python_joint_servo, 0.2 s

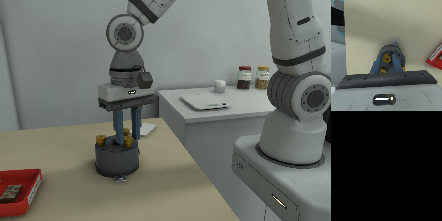R joints 7 13 124 0 43 -117, 464 -51 88, 0 0 -100, 94 33 0, 29. Torso joints 484. Base. Camera 552 519 343, -28 -90 -32, -96 29 1
arm.servo_j([0.126, 0.226, 2.166, 0.000, 0.745, -2.035])
arm.gripper.move(0.029)
torso.move(0.484)
base.move(0.000, 0.000, 0.000)

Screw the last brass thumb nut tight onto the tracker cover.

arm.servo_j([0.127, 0.226, 2.165, 0.002, 0.745, -2.513])
